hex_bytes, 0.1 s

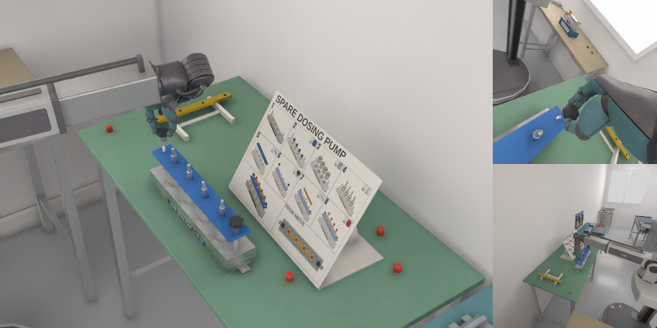R -229 1047 1451, -1 100 0, -86 -1 51, 26, tips 15 24 122, 24 65 123, 7 66 123, -8 28 64, -17 31 57. Base. Camera 1220, -1 63 78, 100 1 0

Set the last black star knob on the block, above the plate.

80380982F800800800E1B7F37F381A7FC80D803800800800800800800800800800800800800
